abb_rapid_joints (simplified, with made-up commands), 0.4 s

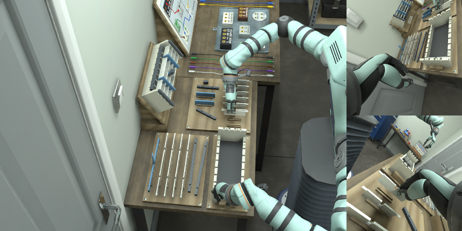R joints 63 69 -58 103 136 -60 -44, 481 -155 60, 0 19 -98, 0 98 19, 0, tips 13 35 104, 18 43 106, 4 44 105. L joints 29 92 -5 111 124 -74 10, 478 347 189, 0 0 -100, -77 64 0, 18, tips 13 -24 105, 18 -54 105, 4 -55 105. Torso joints 182. Base. Camera 462 1104 1523, 13 -63 -76, -99 -14 -6
T_ROB_R: MoveAbsJ [63.0,68.7,-57.6,102.6,136.3,-60.5,-43.8], v10, fine, tool0;
T_ROB_R: g_MoveTo 0.0;
T_ROB_R: Set_thumb [13.3,35.1,103.8];
T_ROB_R: Set_index [18.2,43.4,105.9];
T_ROB_R: Set_middle [4.2,44.4,104.9];
T_ROB_L: MoveAbsJ [29.0,91.8,-4.7,111.1,123.7,-74.5,9.7], v10, fine, tool0;
T_ROB_L: g_MoveTo 17.6;
T_ROB_L: Set_thumb [12.8,-24.4,104.6];
T_ROB_L: Set_index [17.8,-54.4,105.5];
T_ROB_L: Set_middle [3.5,-54.8,105.5];
Set_torso [182.1];
Set_base [0.0,0.0,0.0];

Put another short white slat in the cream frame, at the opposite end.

T_ROB_R: MoveAbsJ [78.8,68.7,-62.3,106.7,133.7,-65.7,-26.0], v300, fine, tool0;
T_ROB_R: g_MoveTo 0.5;
T_ROB_R: Set_thumb [20.1,74.3,75.4];
T_ROB_R: Set_index [13.6,12.2,85.8];
T_ROB_R: Set_middle [4.1,29.6,95.8];
T_ROB_L: MoveAbsJ [29.2,91.5,-5.1,111.0,123.4,-74.5,9.7], v10, fine, tool0;
T_ROB_L: g_MoveTo 18.1;
T_ROB_L: Set_thumb [12.9,-24.0,104.7];
T_ROB_L: Set_index [17.7,-54.7,105.5];
T_ROB_L: Set_middle [3.5,-55.0,105.6];
Set_torso [183.3];
